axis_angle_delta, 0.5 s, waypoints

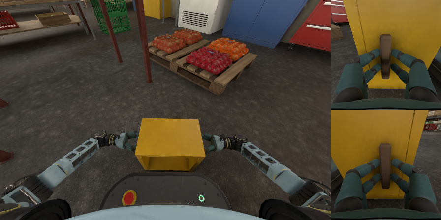R 379 -177 140, 3 100 -7, 100 -3 0, 22, tips 19 -19 131, 19 19 131, -19 18 131, -19 -19 131. L 387 134 142, -3 -100 -7, -100 3 0, 20, tips 18 18 131, 19 -18 131, -19 -18 131, -19 19 131. Base. Head 0 50. Camera 128 0 724, 64 0 -77, 0 -100 0

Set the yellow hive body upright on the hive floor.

right position: -0.1 0.1 0.0; rotation: 0.28 -0.03 0.96 0.1; gripper: 0.7; thumb: 0.0 0.8 -0.3; index: 0.0 -1.2 -0.4; middle: 0.0 -1.3 -0.4; ring: 0.0 1.2 -0.4
left position: 0.0 -0.2 0.0; rotation: 0.94 -0.27 0.23 0.2; gripper: 0.0; thumb: 0.0 -2.5 -1.1; index: 0.0 3.4 -1.8; middle: 0.0 3.6 -2.0; ring: 0.0 -3.4 -1.7
base: 0.0 0.0 0.0
